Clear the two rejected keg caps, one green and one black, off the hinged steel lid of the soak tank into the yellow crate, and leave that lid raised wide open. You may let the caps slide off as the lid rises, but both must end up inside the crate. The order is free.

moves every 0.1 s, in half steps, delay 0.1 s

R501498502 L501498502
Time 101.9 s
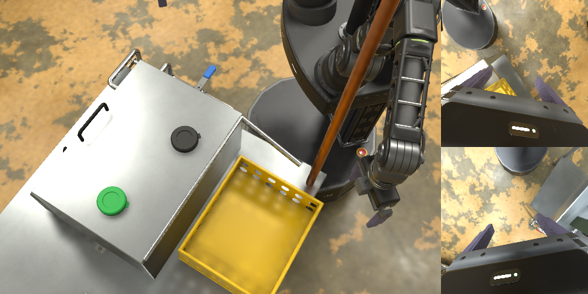C565 R451775507500600500523500403110e529702539 L584775339500600500523500403110e600692421

L501498504
L500492510500498503500
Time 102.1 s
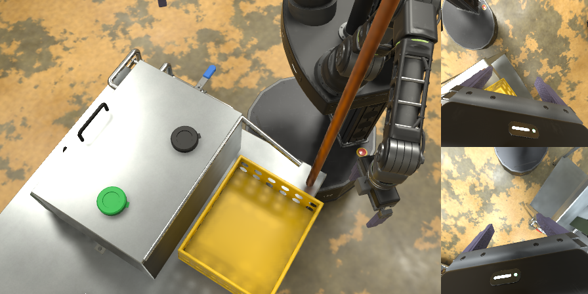C565 R451775507500600500523500403110e529702539 L584775339500600500523500403110e600692421

L498484524498496507500
L493480540497492510500e525494544
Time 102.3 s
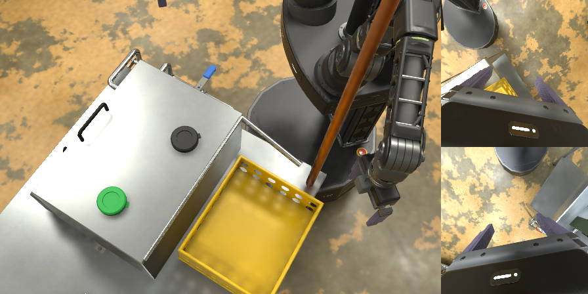C565 R451775507500600500523500403110e529702539 L583774342498600499524500403110e601692424

L491476554498490514500e541498554
L489476566500488520500e553502563
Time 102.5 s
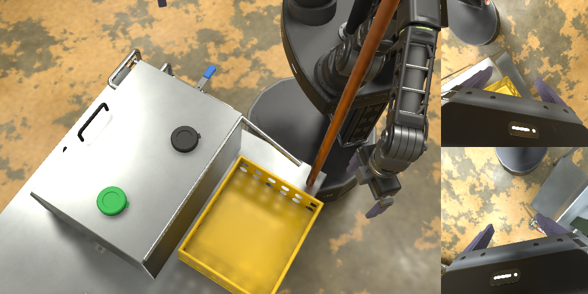C565 R451775507500600500523500403110e529702539 L582771347493600498528500404110e605691430

L488480577503486528500e567510569
L484486585508486534500e581522567
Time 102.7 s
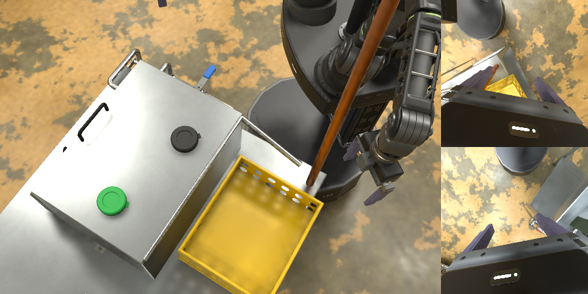C565 R451775507500600500523500403110e529702539 L580769355483599498533504406110e612692438

L479496588512488539500e595536559
L475504589517492542500e602548546
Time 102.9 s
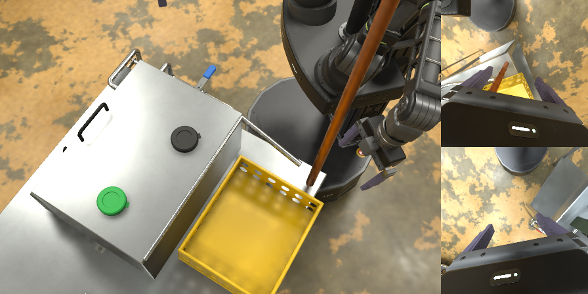C565 R451775507500600500523500403110e529702539 L578769365469595500537512408110e623696446

L469508588522496543500e601558531
L465510586526498541500e595564516
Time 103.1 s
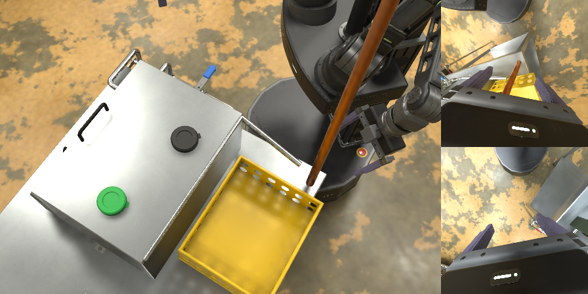C565 R451775507500600500523500403110e529702539 L575770375454588507535525410110e634703450

L465510579526502538500e585566506
L468508567524504532500e569560495
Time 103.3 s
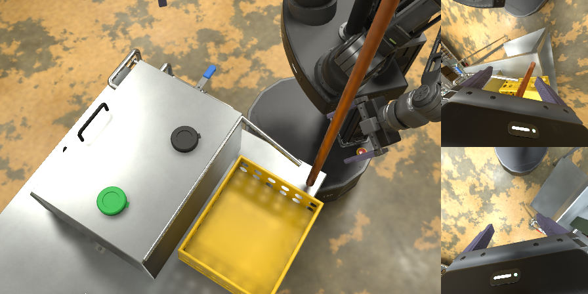C565 R451775507500600500523500403110e529702539 L571771382444582513532535412110e639706450

L474504552521504524500e551550492
L482502536514504515500e532534493
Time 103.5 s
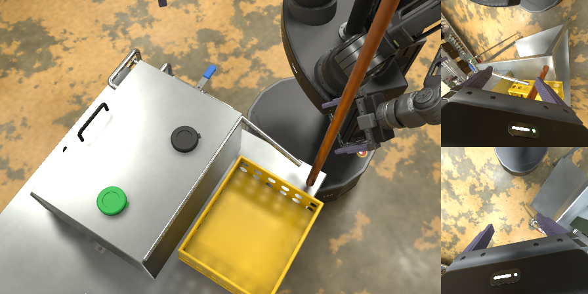C565 R451775507500600500523500403110e529702539 L568772388436574520526546415110e647713450

R501500502 L493500518506504508500
hold
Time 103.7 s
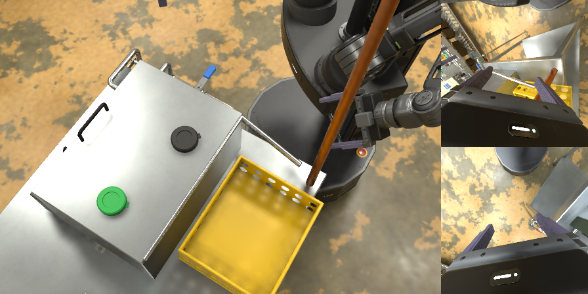C565 R451775507500600500523500403110e529702539 L566772392433570524523551417110e651717450

L501498502
hold
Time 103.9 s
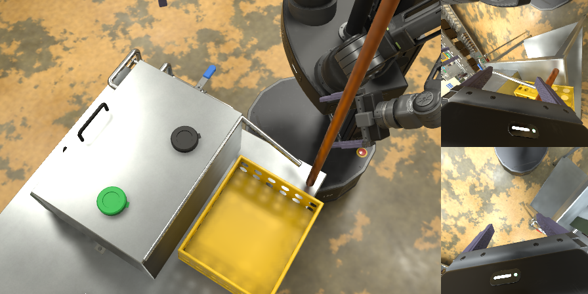C565 R451775507500600500523500403110e529702539 L566772392432569525522551417110e652718449

hold
hold
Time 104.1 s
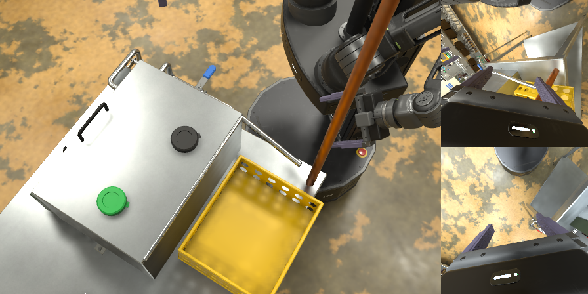C565 R451775507500600500523500403110e529702539 L566772392432569525522551417110e652718449

L474486512498498501500
L444470522494494502500
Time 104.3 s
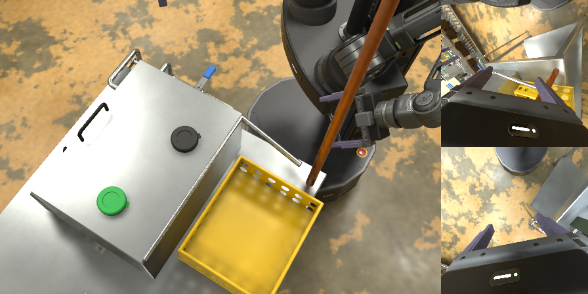C565 R451775507500600500523500403110e529702539 L564770393432569524522551417110e651718450

L425460527491492504500
L412456526488492507500
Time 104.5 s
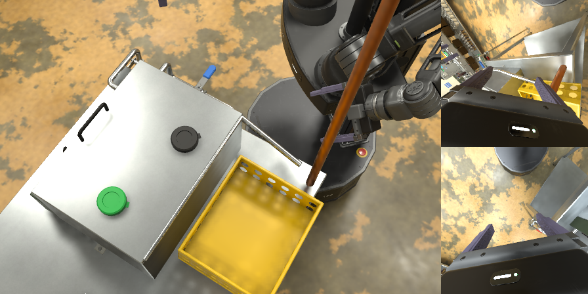C565 R451775507500600500523500403110e529702539 L556766396431569520524548416110e650717452

L406454518486492508500
L403454508486492511500
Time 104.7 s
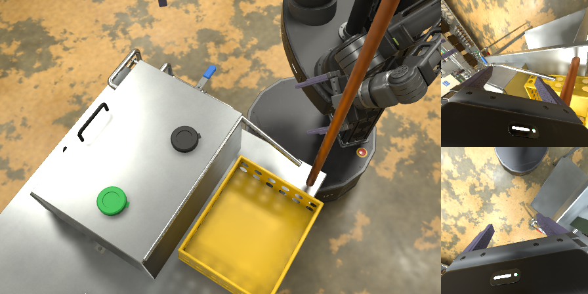C565 R451775507500600500523500403110e529702539 L545761398429569514526544414110e649716452

L401456495484492515500
L401460482483492518500
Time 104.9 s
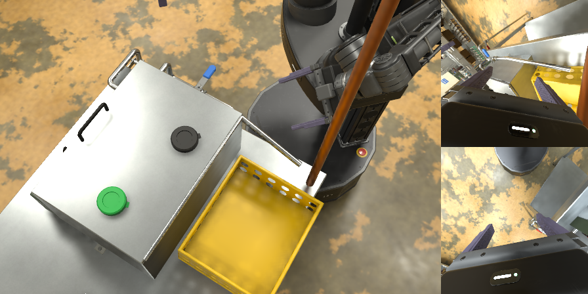C565 R451775507500600500523500403110e529702539 L534757397426567508526540412110e647713449

L400464470482492519500
L401466462482492519496
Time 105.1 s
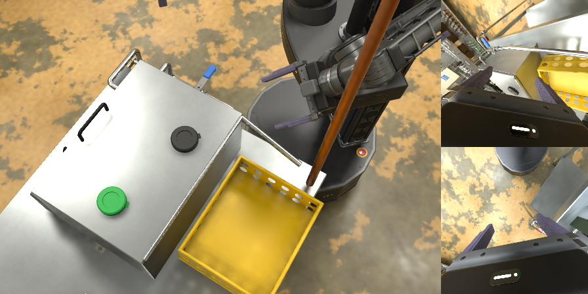C565 R451775507500600500523500403110e529702539 L523753394422562502526535410110e644710444

L403468458483492520500
L402472453483494520493
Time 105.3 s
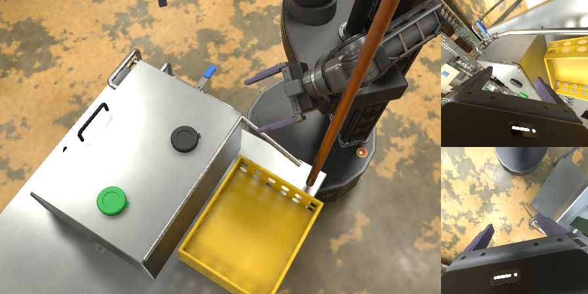C565 R451775507500600500523500403110e529702539 L513750390418557496526532409106e640706438

L403476451483494520500
L404482449484494519497
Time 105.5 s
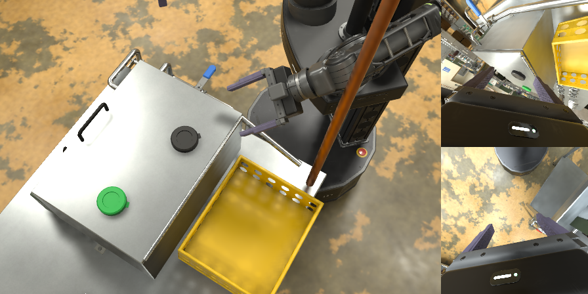C565 R451775507500600500523500403110e529702539 L504748386415553493526529408103e637704434

L407484450488496517500
L408488447489496516500
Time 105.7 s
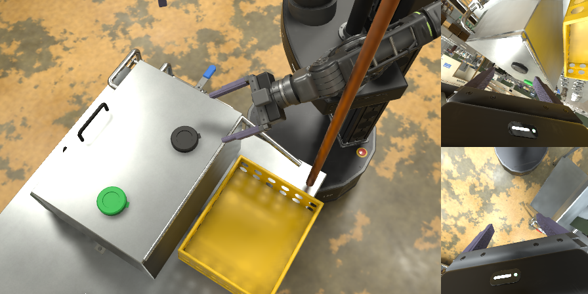C565 R451775507500600500523500403110e529702539 L491746379412546488525525407100e627700421

L409494443490494513500
L411496442489494508495
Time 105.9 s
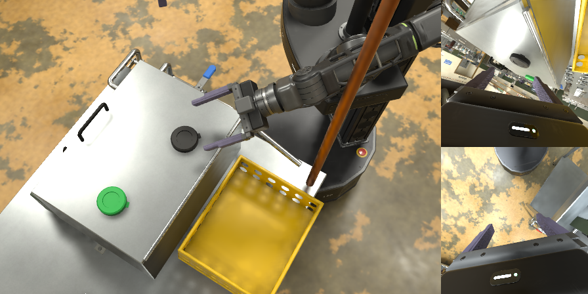C565 R451775507500600500523500403110e529702539 L481746373410541485526523406100e619699413

L414498439491492504500
L416502435493490500497
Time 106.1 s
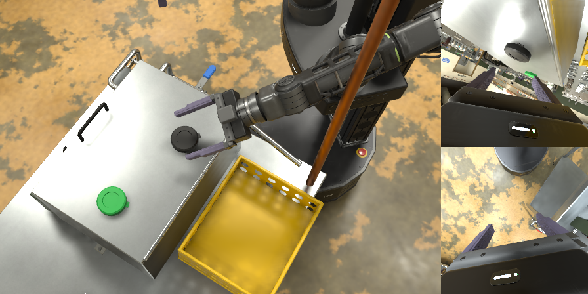C565 R451775507500600500523500403110e529702539 L471746366410540482528521406095e609698408

L417502433492486496500
L421498432491484492500
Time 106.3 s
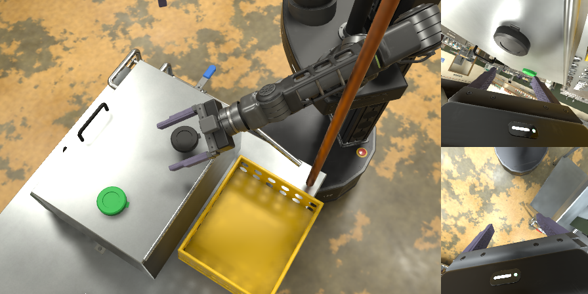C565 R451775507500600500523500403110e530702539 L464747361411540479531519407092e603698407

L424494429490480487500e361488552
L430490427491476484500
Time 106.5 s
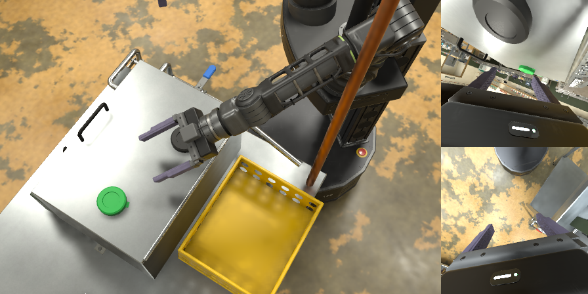C565 R451775507500600500523500403110e530702539 L453747351416545470539513409092e581696412

L441482439491474482500
L459482448493474480500
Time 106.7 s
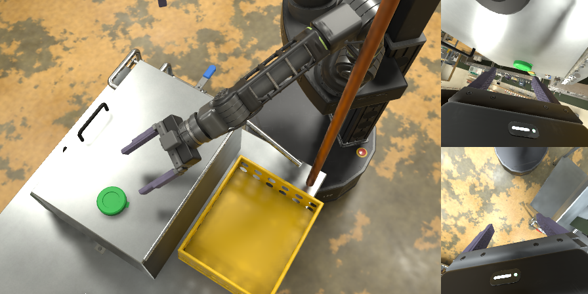C565 R451775507500600500523500403110e530701539 L446746344422550462548508413092e566697421

L472480466494478485500
L484486479494486489500
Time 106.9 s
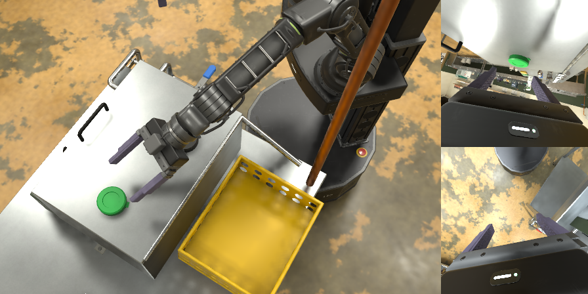C565 R451775507500600500523500403110e530701539 L442744340429554455555503417092e554701427

L494492489496492495500
hold
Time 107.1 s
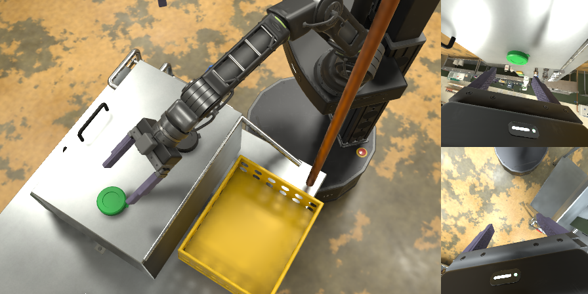C565 R451775507500600500523500403110e530701539 L441743339431555452557501418092e552703428

hold
hold
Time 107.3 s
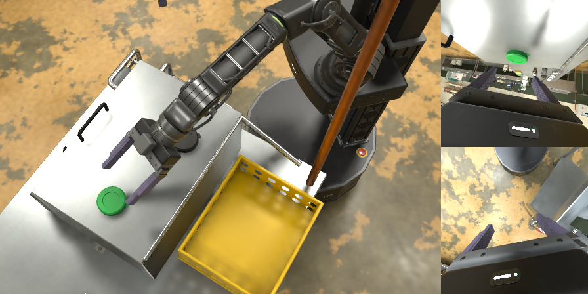C565 R451775507500600500523500403110e530701539 L441743338432555451558501419092e551703429

hold
hold
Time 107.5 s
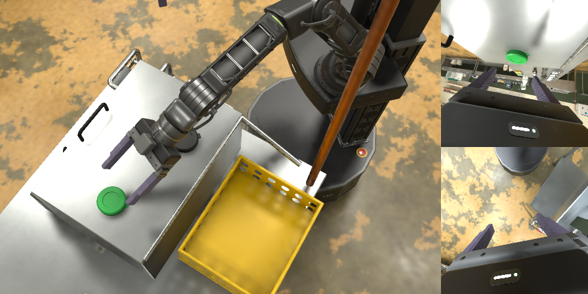C565 R451775507500600500523500403110e530701539 L441743338432555451558501419092e551703429

hold
L504496502
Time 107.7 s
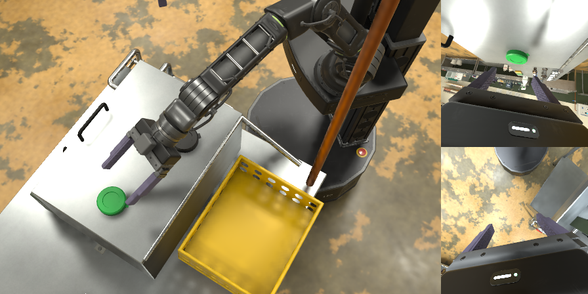C565 R451775507500600500523500403110e530701539 L441743338432555451558500419092e551703429

hold
hold
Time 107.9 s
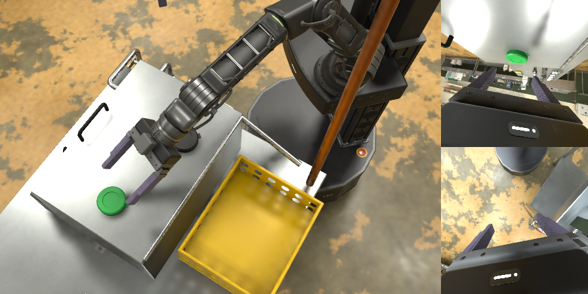C565 R451775507500600500523500403110e530701539 L441743339432555451558500419092e551703429

L503498500
hold
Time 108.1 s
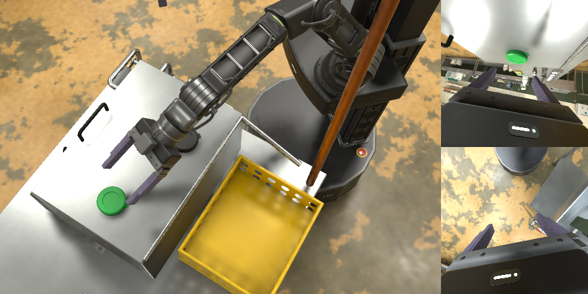C565 R451775507500600500523500403110e530701539 L441743339432555451558500419092e551703429

L495510496500500500492
L482530489
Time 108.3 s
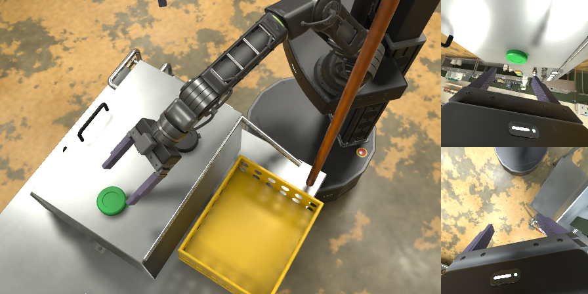C565 R451775507500600500523500403110e530701539 L441743338432555451558500419092e551703429

L471546482
L470550480
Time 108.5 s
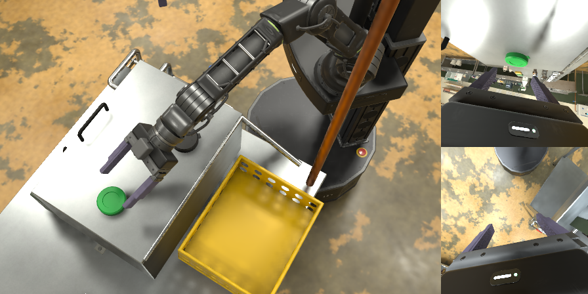C565 R451775507500600500523500403110e530701539 L437749336432555451558500419084e547707426

L477544482498500501492
L484532489
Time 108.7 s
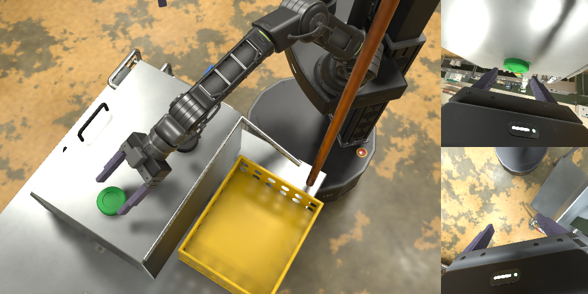C565 R451775507500600500523500403110e530701539 L435754334432555451558500419080e545708425

L492520496
L499506498
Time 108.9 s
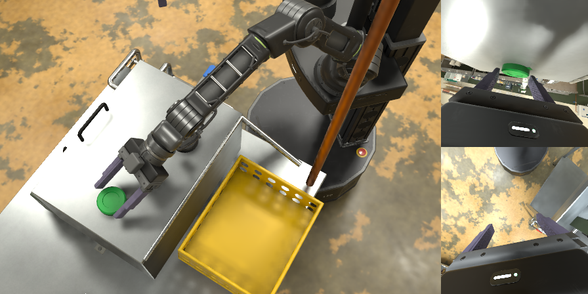C565 R451775507500600500523500403110e530701539 L433757333432555451558500419076e543710423

hold
hold
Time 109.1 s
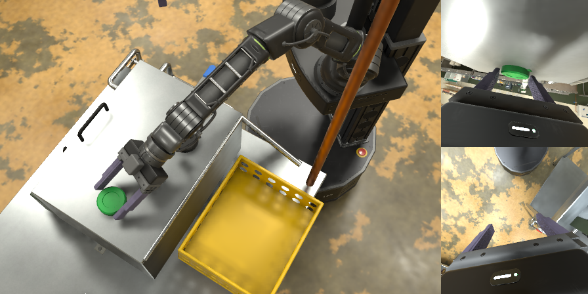C565 R451775507500600500523500403110e530701539 L433758333432554451558500419076e542711423

L502498503500500500476
hold
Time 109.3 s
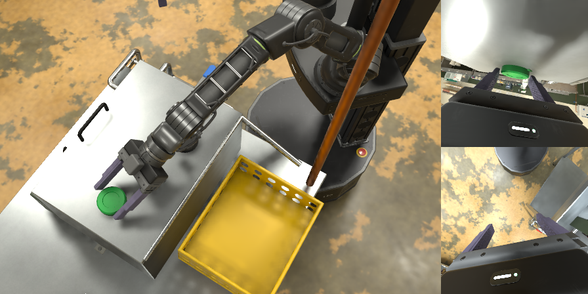C565 R451775507500600500523500403110e530701539 L433758333432554451558500419076e542711423

hold
hold
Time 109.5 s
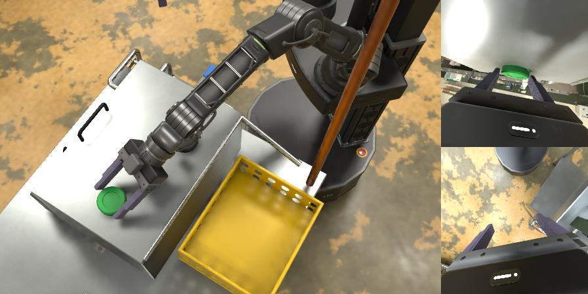C565 R451775507500600500523500403110e530701539 L433758333432554451558500419067e542711423

hold
hold
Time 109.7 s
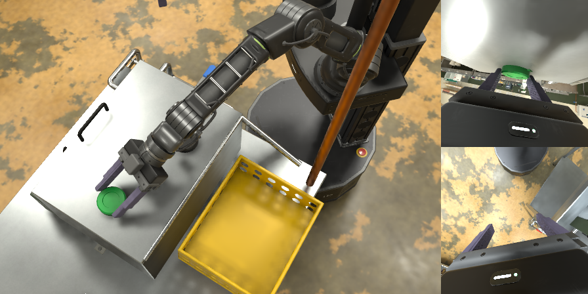C565 R451775507500600500523500403110e530701539 L433758333432554451558500419066e542711423

L504488502
L508470501
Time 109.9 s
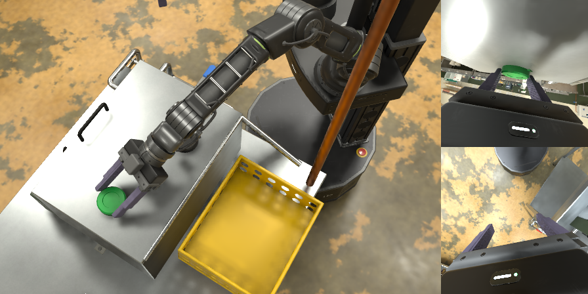C565 R451775507500600500523500403110e530701539 L433757333432555451558500419066e542711423

L518456507
L530452510
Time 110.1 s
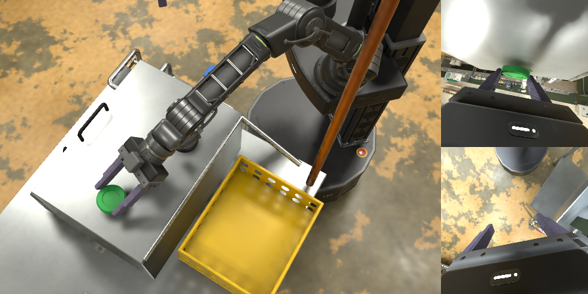C565 R451775507500600500523500403110e530701539 L434754333432554451558500419066e543710423

L530462510
L516480505
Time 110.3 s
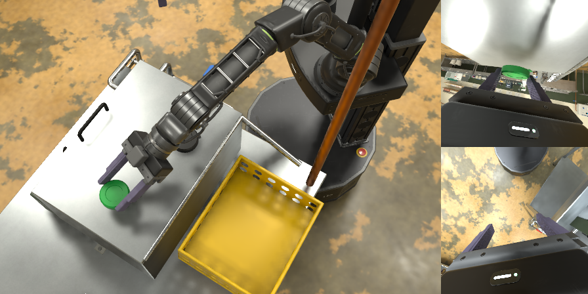C565 R451775507500600500523500403110e530701539 L438748335432554451558500419066e547706425

hold
hold
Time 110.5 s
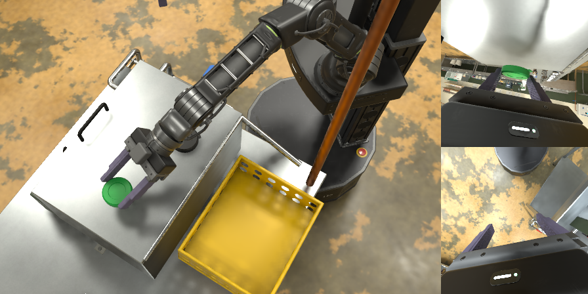C565 R451775507500600500523500403110e530701539 L438747335432555451558500419066e548706425

hold
L535500486502498499500
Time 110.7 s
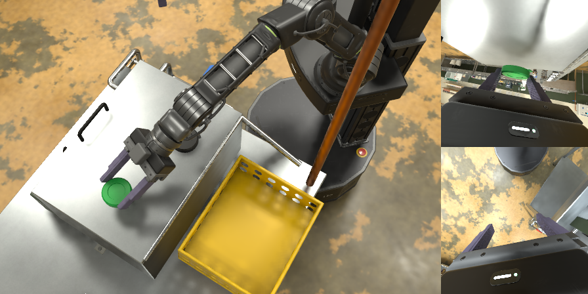C565 R451775507500600500523500403110e530701539 L438747335432555451558500419066e547706425

L567502472506496498500
L588506461509494498500e540478487
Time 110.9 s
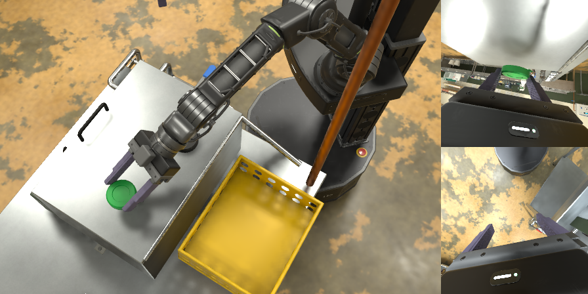C565 R451775507500600500523500403110e530701539 L445748332433556451560501420066e552703424

L598508457508492497500e542478489
L599508455509492496500
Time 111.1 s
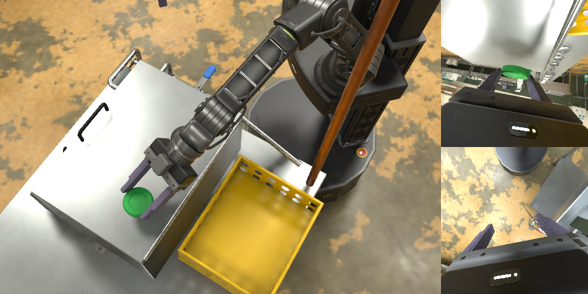C565 R451775507500600500523500403110e530702539 L456749327435558451562503422066e557701423

L602510456509492496500
L600522457508490494500
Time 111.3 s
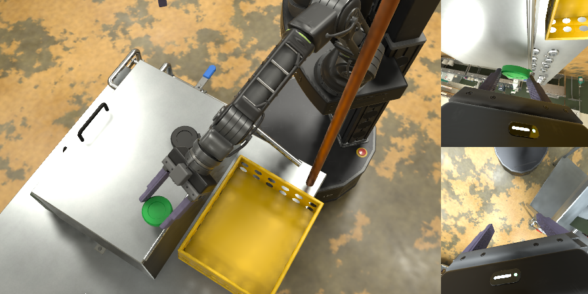C565 R451775507500600500523500403110e530701539 L467750322437560451564505424066e563698420

L597536462508490494500
L586554471510492493500
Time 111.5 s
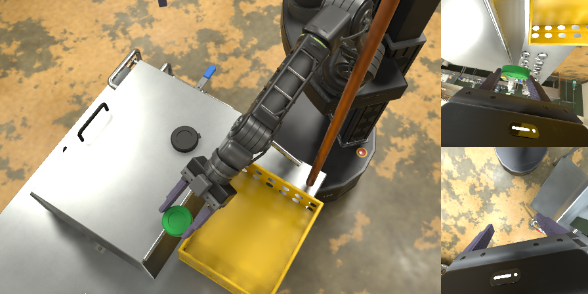C565 R451775507500600500523500403110e530702539 L477754317440563450567506426066e568697418

L576574478508492491500
L565586483506490491500
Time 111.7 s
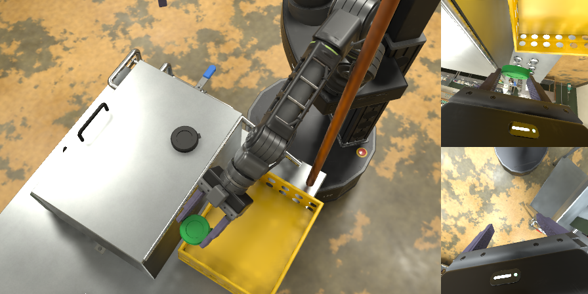C565 R451775507500600500523500403110e530702539 L485762314444567451569506428066e571697416

L557594489504490489500
L550598497504490489500
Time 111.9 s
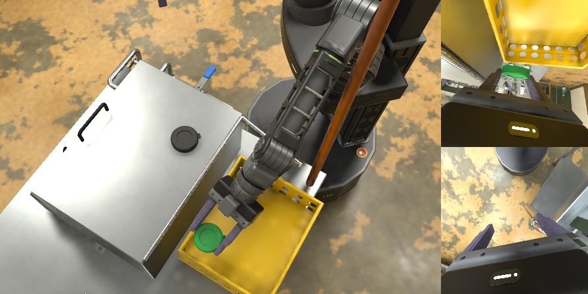C565 R451775507500600500523500403110e530702539 L492773313448570450572504431066e571698414

L544600502504490489500
L536596505504492489500
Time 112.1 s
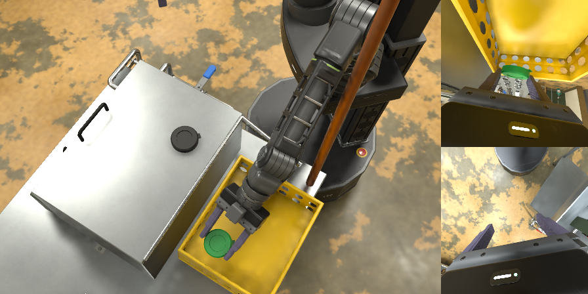C565 R451775507500600500523500403110e530702539 L495782313452572450574503433066e570698413

L529586508504494492500
L522568509502496496500
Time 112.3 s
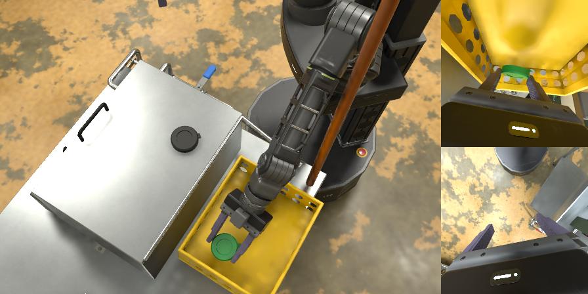C565 R451775507500600500523500403110e530702539 L500794313457575449577501436066e567700410

L516548508500496497516
L509526506500498497500
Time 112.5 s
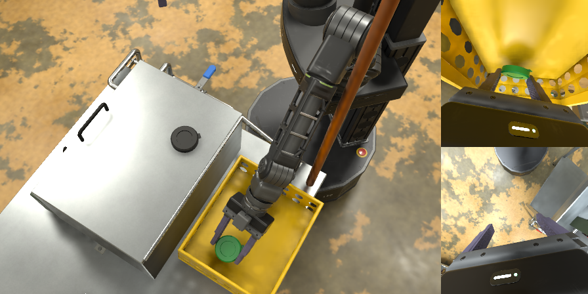C565 R451775507500600500523500403110e530701539 L501800314458575449578500437066e567701408

L504512505
hold
